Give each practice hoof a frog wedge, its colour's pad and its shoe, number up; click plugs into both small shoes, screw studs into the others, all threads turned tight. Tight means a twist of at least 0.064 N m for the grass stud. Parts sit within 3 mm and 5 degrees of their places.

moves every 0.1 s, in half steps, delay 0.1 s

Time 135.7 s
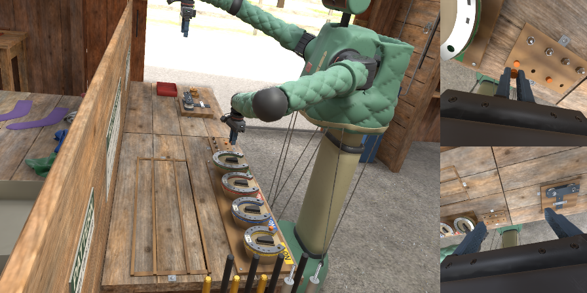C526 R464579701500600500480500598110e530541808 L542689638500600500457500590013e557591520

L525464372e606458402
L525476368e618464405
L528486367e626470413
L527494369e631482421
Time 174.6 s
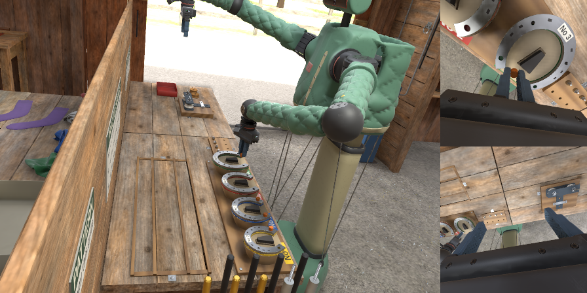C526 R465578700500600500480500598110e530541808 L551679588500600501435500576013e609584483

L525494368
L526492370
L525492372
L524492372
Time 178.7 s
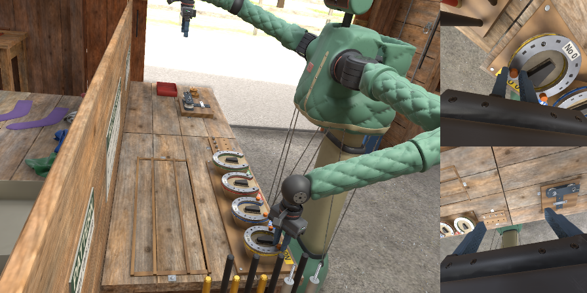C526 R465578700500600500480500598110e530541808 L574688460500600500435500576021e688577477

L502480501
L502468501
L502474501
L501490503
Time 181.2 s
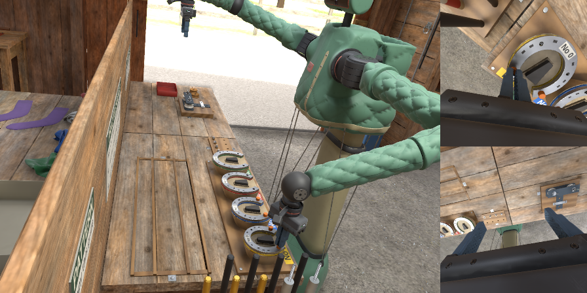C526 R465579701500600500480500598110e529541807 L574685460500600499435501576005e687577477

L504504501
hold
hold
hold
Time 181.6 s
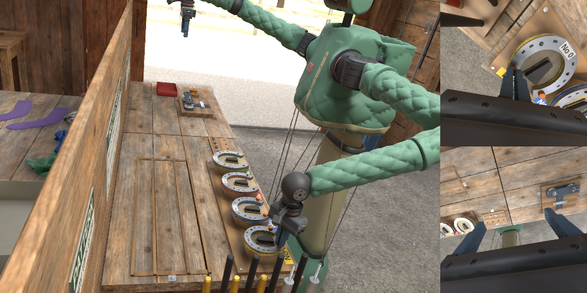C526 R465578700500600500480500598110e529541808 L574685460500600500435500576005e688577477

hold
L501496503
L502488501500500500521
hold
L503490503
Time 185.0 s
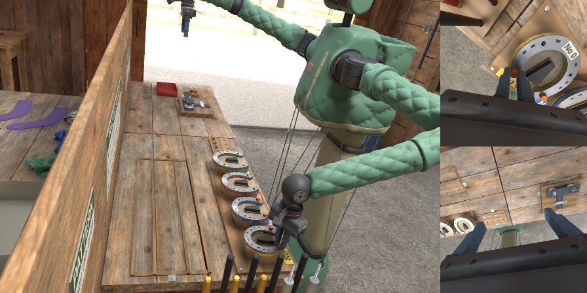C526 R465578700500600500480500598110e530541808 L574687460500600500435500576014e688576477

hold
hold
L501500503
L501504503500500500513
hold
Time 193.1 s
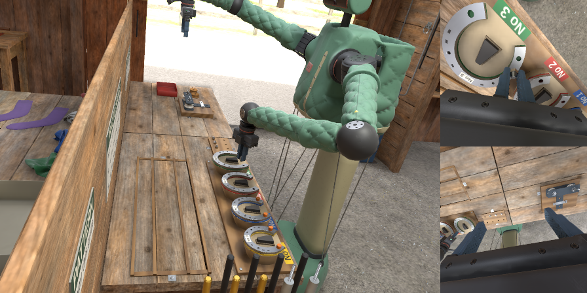C526 R465578700500600500480500598110e530541808 L550680580500600500572500431014e618596481

L533510423500434500500
L520522454498460499500
L509518482498482499500
hold
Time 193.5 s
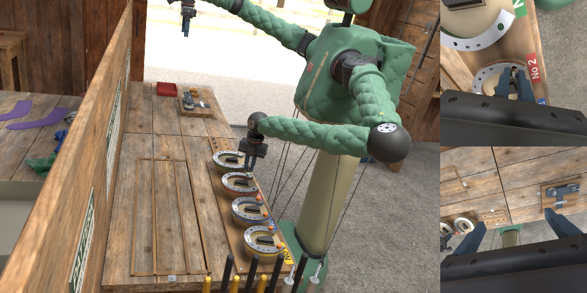C526 R465578700500600500480500598110e530541808 L556683565500600500594500466014e638593476

hold
hold
hold
hold
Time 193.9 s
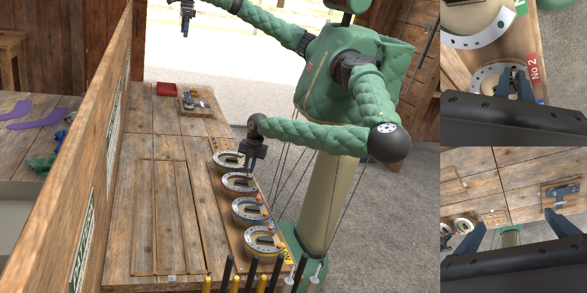C526 R464579700500600500480500598110e530541808 L556684565500600500594500467014e638593476

hold
L502496505
hold
hold
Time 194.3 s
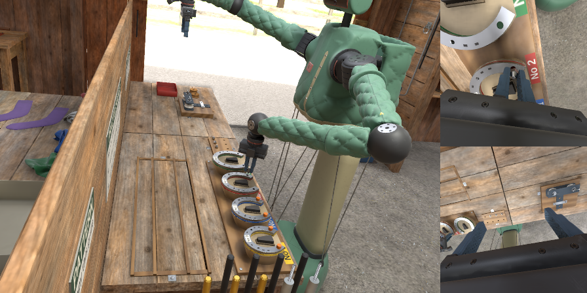C526 R465578700500600500480500598110e530541808 L556683565500600500594500466014e638593476

hold
hold
L500502500
L501508498
L500514500
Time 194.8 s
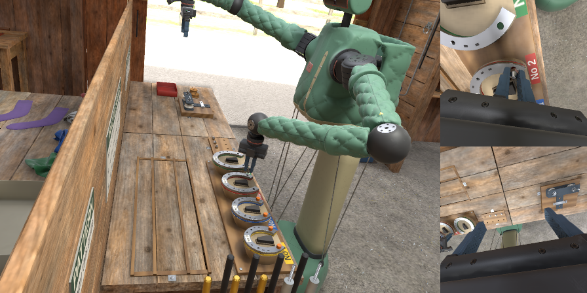C526 R465578700500600500480500598110e530541808 L556683566500600500594500466014e638593476

L502514501
hold
hold
L501498503
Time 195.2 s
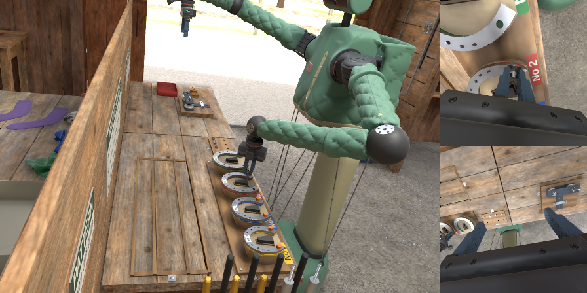C526 R465578700500600500480500598110e530541808 L556686565500600500594500466014e638594476

hold
L501498503500506500500
L501498503500544500500
L501498503500586500500e485494500
L501498503500610500500
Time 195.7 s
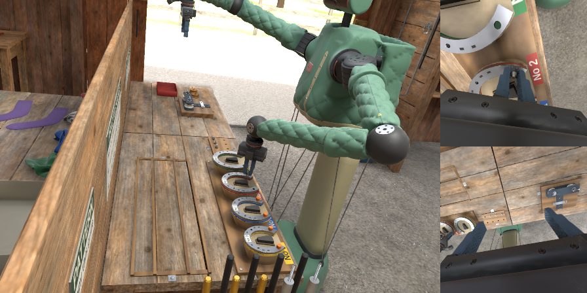C526 R465578700500600500480500598110e530541808 L556686565500600500589500455014e638594477

L503498503500612500500
L503498503500610500500e485492500
L503498503500612500500
L501498503500614500500
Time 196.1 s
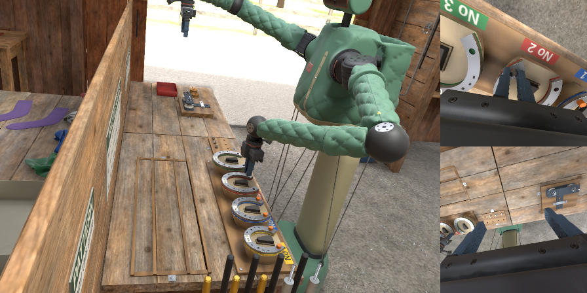C526 R465578700500600500480500598110e530541808 L556686565500600500530500405014e636592476

L501498503500612500500e484496502
L501498503500614500500
L502498501500614500500e482488501
L502498501500614500500
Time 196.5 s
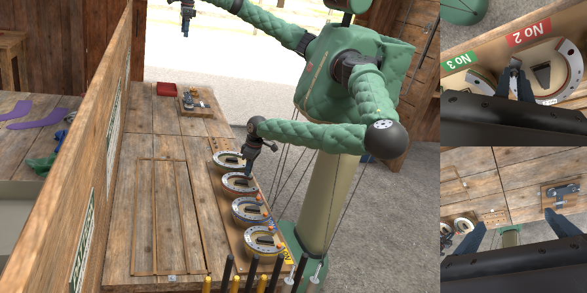C526 R465578700500600500480500598110e530541808 L556687566500600500451500413014e635590476

L502498501500612500500
L503498503500614500500
L503498503500610500500e481494503
L503498503500612500500
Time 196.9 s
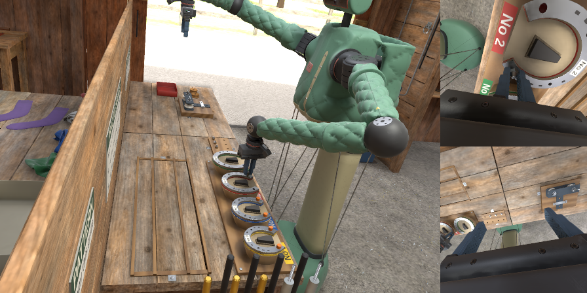C526 R465578700500600500480500598110e530541808 L556687566500600500403500476014e634589476

L502498501500614500500
L502498501500614500500e482488501
L502498501500614500500
L502498501500614500500
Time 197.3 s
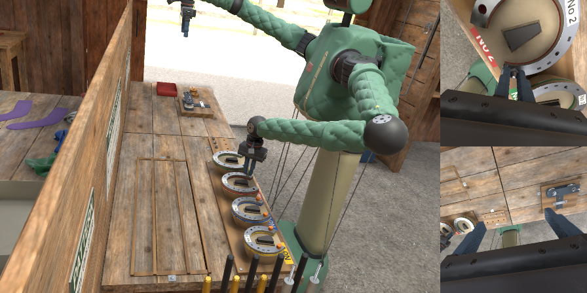C526 R465578700500600500480500598110e530541808 L556687566500600500416500554014e633586476

L502498501500612500500
L502498501500614500500e480486503
L504498501500614500500
L501498503500608500510
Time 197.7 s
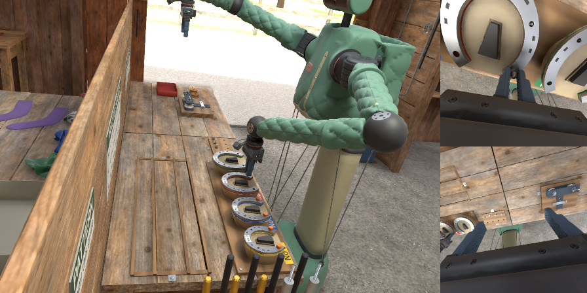C526 R465578700500600500480500598110e530541808 L556687565500600500482500598014e632584476

L503498503500572500500
L501498503499530502500
hold
L502496501500496500500
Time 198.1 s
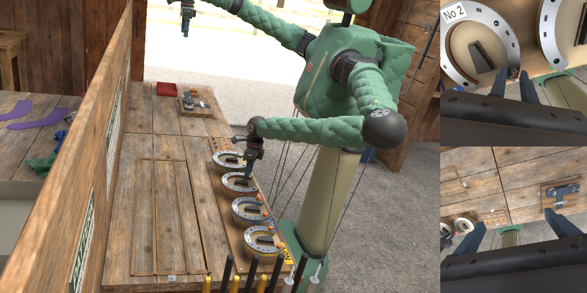C526 R465578700500600500480500598110e530541808 L556687566500600500534500594024e631583476

L503496503500458500500
L503498503500414500500e488506504
L501498503500392500500
L499498502500388500500
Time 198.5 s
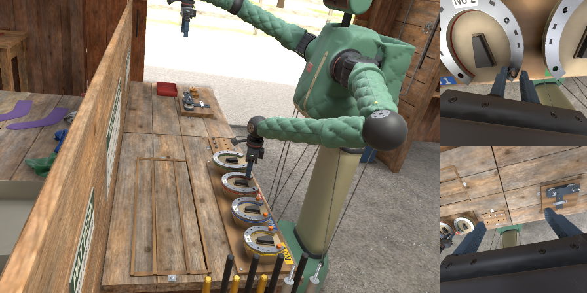C526 R465578700500600500480500598110e530541808 L556687566500600500505500600024e632584476

L502498501500384500500
L502496501500384500500e492510503
L501496503500386500500
L501498503500386500500
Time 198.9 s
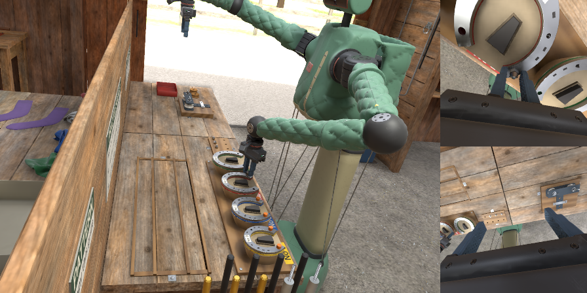C526 R465578700500600500480500598110e530541808 L556687566500600500430500571024e633586476

L504498501500386500500e495512502
L502496501499386502500
L501496503500384500500
L501498503500386500500e493510501
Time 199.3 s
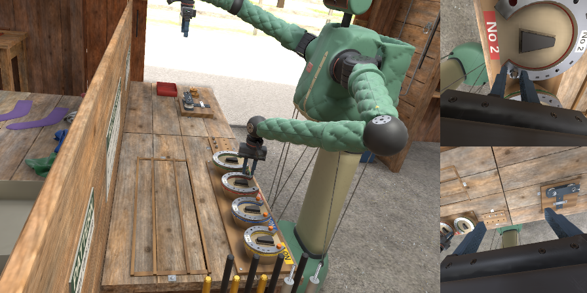C526 R465578700500600500480500598110e530541808 L556687566500600500400500496024e634588476

L502498501500386500500
L500498500499386502500
L502498501500386500500
L501498503500384500500e493510501
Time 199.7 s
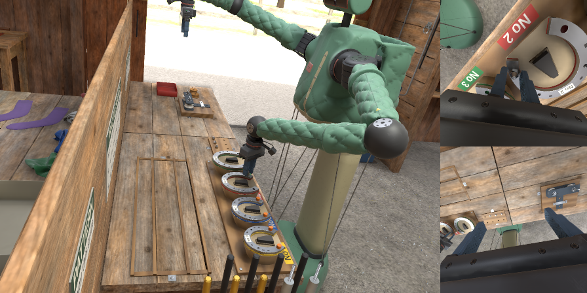C526 R465578700500600500480500598110e530541808 L556687566500600500435500424024e635590476

L501496503500384500500
L502496501500388500500
L504498501500386500500e495510502
L502498501500386500500
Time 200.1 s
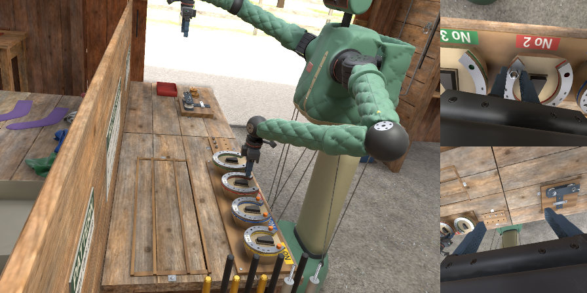C526 R465578700500600500480500598110e530541808 L556687566500600500513500401024e636592476

L501496503500384500500
L504498501498386499500e493512501
L504498501498386499500
L501496503500386500500
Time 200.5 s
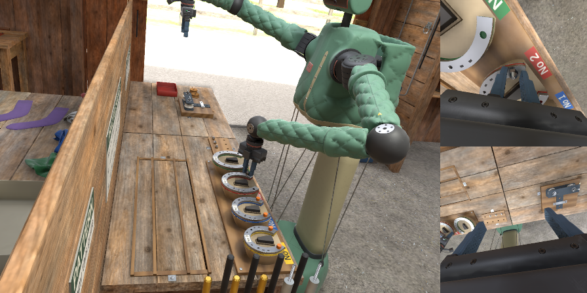C526 R465578700500600500480500598110e530541808 L556687565500600500582500443024e637594476

L501498503500388500487e496510500
L502498501500418500500
L502498501500462500500
hold
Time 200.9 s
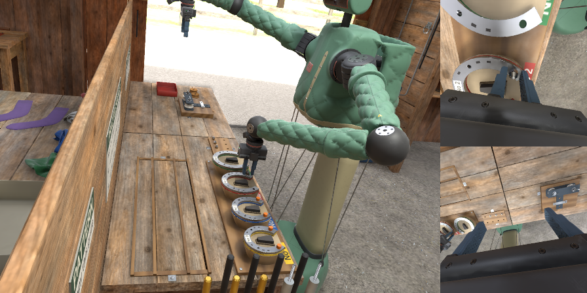C526 R465578700500600500480500598110e530541808 L556687565500600500599500514024e638595477

hold
hold
hold
L501496503500534500500
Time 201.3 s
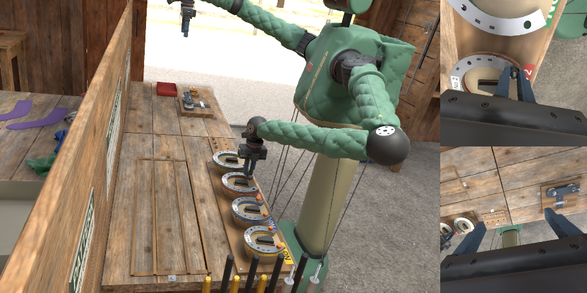C526 R465578700500600500480500598110e530541808 L556687565500600500599500517015e638595477

L501496503500578500496
L501496503499608502505e481494503
L501496503499614502500
L501496503500614500500
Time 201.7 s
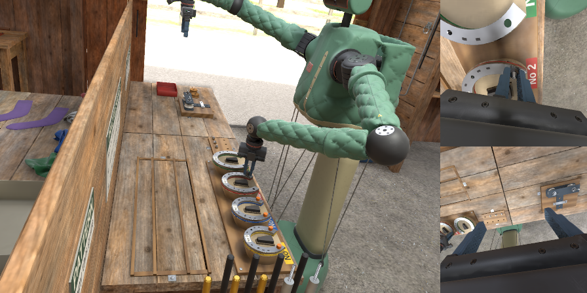C526 R465578700500600500480500598110e530541808 L556687565500600500596500471014e638594477

L501496503500614500500e484496502
L501496503500616500500
L501496503500614500500e482492501
L501496503500614500500
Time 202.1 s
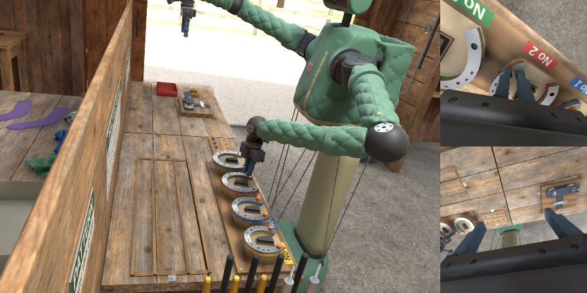C526 R465578700500600500480500598110e530541808 L556687565500600500552500415014e637593476

L501496503500614500500
L503496503500614500500e482490501
L504496501500616500500
L502496501500614500500
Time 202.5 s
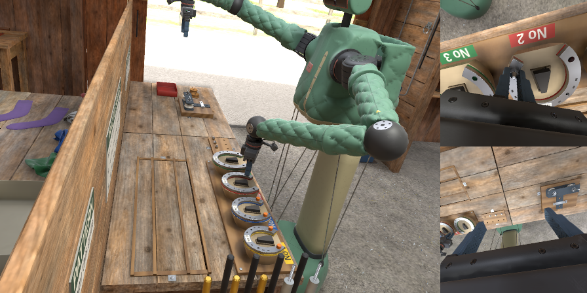C526 R465578700500600500480500598110e530541808 L556687566500600500462500407014e635591476

L501496503500616500500
L501496503500614500500e480490503
L504496501500612500500
L504496501500616500500
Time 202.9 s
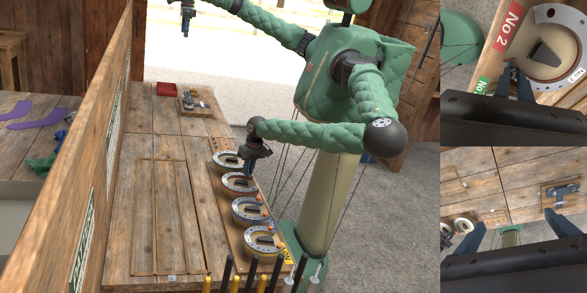C526 R465578700500600500480500598110e530541808 L556687566500600500407500464014e634589476

L504496501500614500500e483494504
L501496503500616500500
L501496503500614500500
L502496501500614500500e481490503
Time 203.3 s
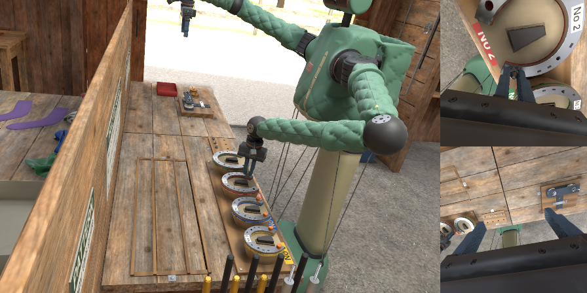C526 R465578700500600500480500598110e530541808 L556687566500600500411500546014e633587476

L502496501500614500500
L502496501500614500500
L502498501500616500500e482488501
L502496501500614500500
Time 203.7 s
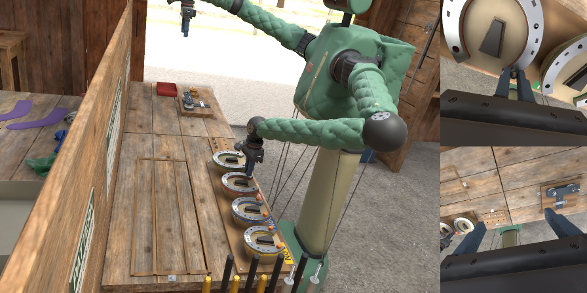C526 R465578700500600500480500598110e530541808 L556687566500600500474500597014e632585476

L502496501500592500500
L501496503500548500500
hold
hold
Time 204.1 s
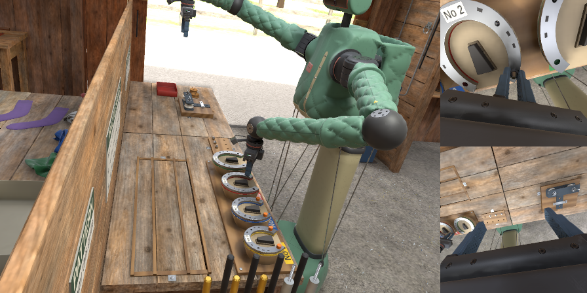C526 R465578700500600500480500598110e530541808 L556687565500600500534500594014e631583476

L504496501
L504496501500500500510
hold
hold
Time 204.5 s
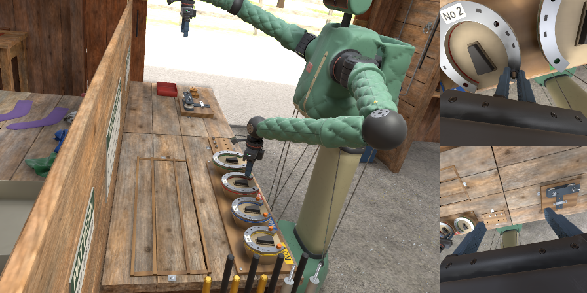C526 R465578700500600500480500598110e530541808 L556687565500600500535500594014e631583476

hold
L501498503500474500500
L501498503500430500500e488502502
L501498503500400500500
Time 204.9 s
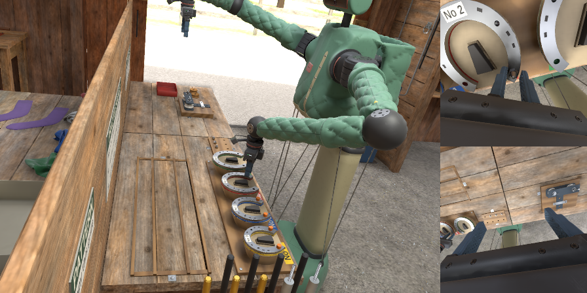C526 R465578700500600500480500598110e530541808 L556687566500600500528500596024e631583476

L501496503500386500500
L504498501500386500500
L502498501500386500500e491514505
L501498503498384499500
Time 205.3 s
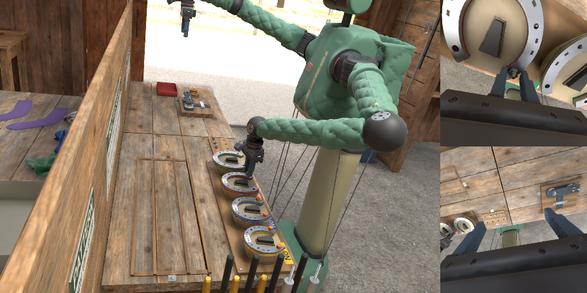C526 R465578700500600500480500598110e530541808 L556687566500600501454500589024e633585476

L499496502500384500500
L501498503500386500500e496510500
L502496501499386502500
L501496503500386500500
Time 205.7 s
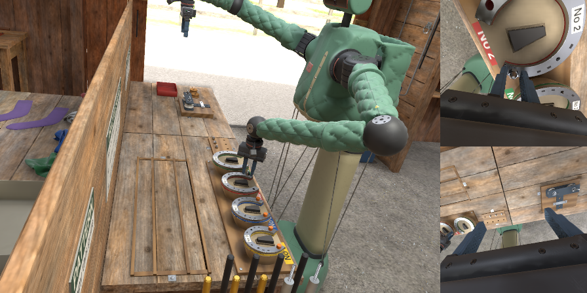C526 R465578700500600500480500598110e530541808 L556687566500600500403500525024e634587476

L502498501500386500500e493508501
L502498501500386500500
L502496501500386500500
L502498501500386500500
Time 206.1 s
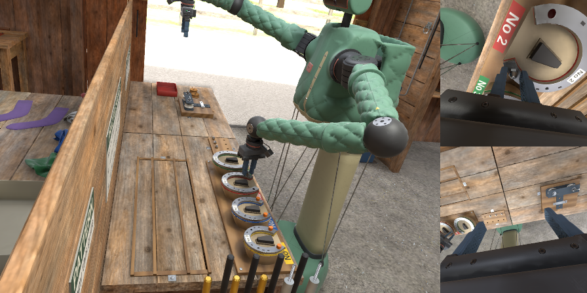C526 R465578700500600500480500598110e530541808 L556687566500600500411500454024e634589476

L502498501498386499500e490510503
L501498503500388500500
L501496503500386500500
L502498501500386500500
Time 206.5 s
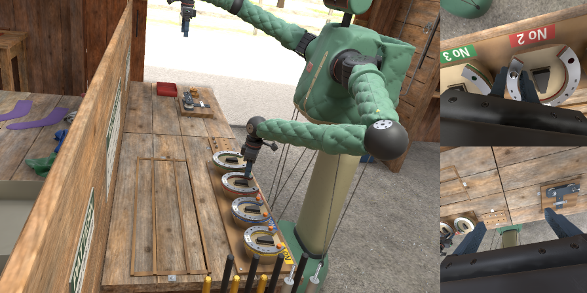C526 R465578700500600500480500598110e530541808 L556687566500600500484500401024e636591476

L502496501500386500500e495510502
L504498501498386499500
L503496503498386499500
L503498503500384500500e492510503
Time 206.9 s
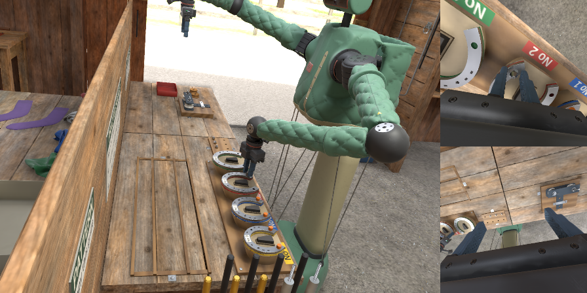C526 R465578700500600500480500598110e530541808 L556687565500600501553500415024e637593476

L502498501499384502500
L502498501500386500500
L504498501500404500487
L501496503500444500500
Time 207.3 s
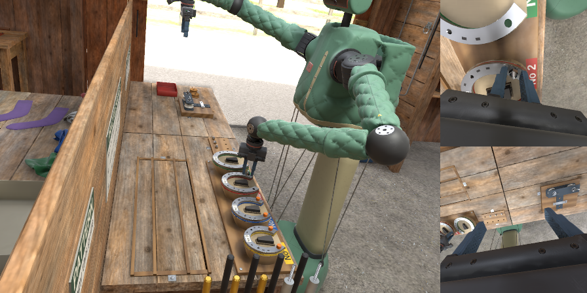C526 R465578700500600500480500598110e530541808 L556687565500600500600500493024e638595477

hold
hold
L502496501500518500500
L502496501500560500496e484494502
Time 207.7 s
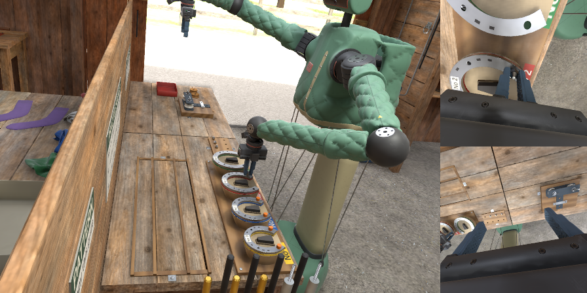C526 R465578700500600500480500598110e530541808 L556687565500600500598500517015e639596477

L501496503500596500505
L501496503500610500500
L501496503499614502500e481494503
L501496503499616502500
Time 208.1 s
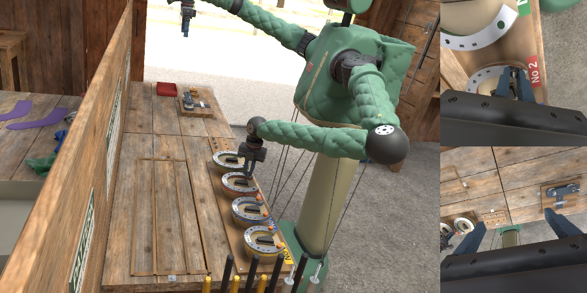C526 R465578700500600500480500598110e530541808 L556687565500600500592500460014e638595477

L501496503500614500500
L501496503500616500500e484496502
L501496503500614500500
L501496503500614500500e480490503
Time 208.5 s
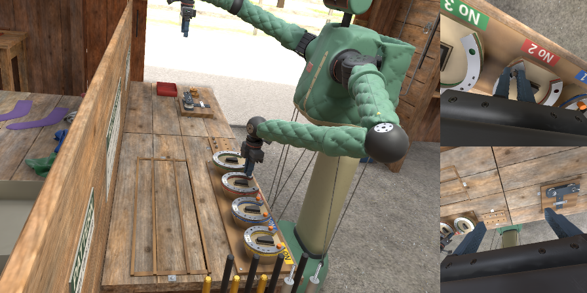C526 R465578700500600500480500598110e530541808 L556687566500600500531500405014e636593476

L502496501500616500500
L504496501500612500500
L503498503500612500500e482492501
L503496503500614500500
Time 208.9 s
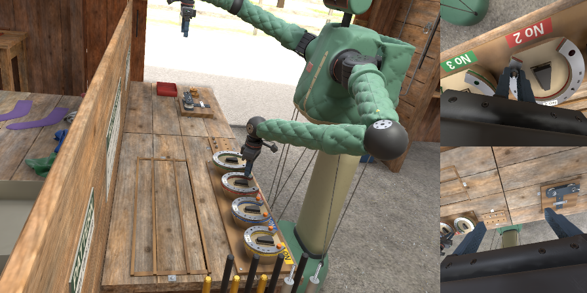C526 R465578700500600500480500598110e530541808 L556687566500600500451500413014e635591476

L501496503500616500500
L502496501500616500500
L502496501500616500500e481490503
L504496501500614500500
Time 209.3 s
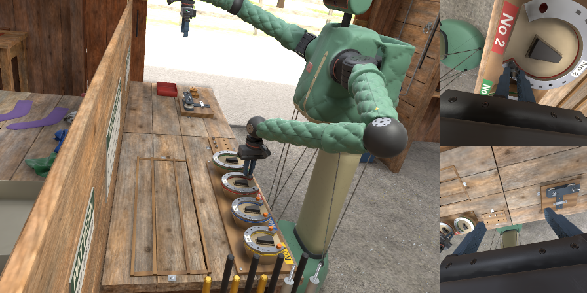C526 R465578700500600500480500598110e530541808 L556687566500600500403500477014e634589476

L504496501500616500500
L501498503500616500500e482492501
L501496503500614500500
L501496503500616500500
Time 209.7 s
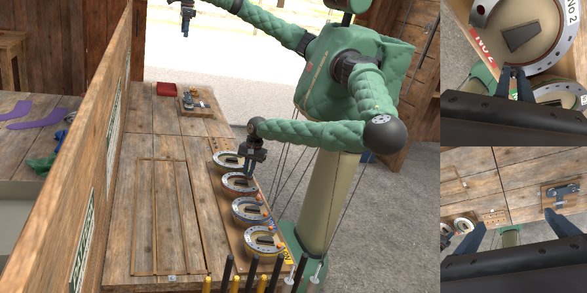C526 R465578700500600500480500598110e530541808 L556687566500600500417500556014e633587476

L504498501500616500500e481490503
L504496501500614500500
L502496501500616500500
L502496501500604500500e481490503
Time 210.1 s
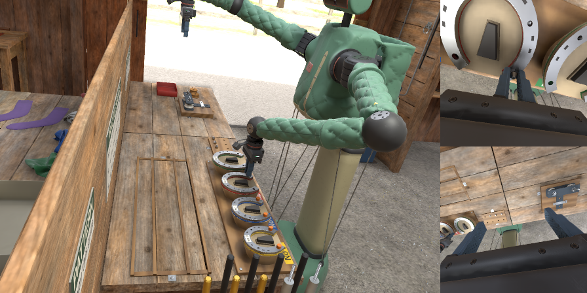C526 R465578700500600500480500598110e530541808 L556687566500600500476500597014e632584476

L502496501500564500500
hold
hold
L501496503500500500510
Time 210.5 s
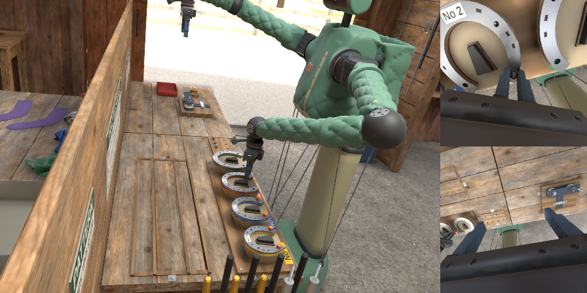C526 R465578700500600500480500598110e530541808 L556687565500600500534500594014e631583476

hold
hold
hold
hold
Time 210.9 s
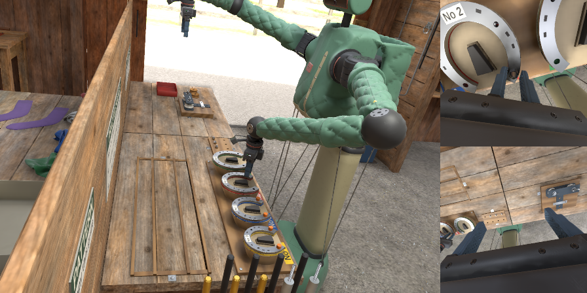C526 R465578700500600500480500598110e530541808 L556687566500600500535500594024e631583476

L504498501500470500500
L504498501500426500500
L501498503500396500500e490508503
L501498503500386500500
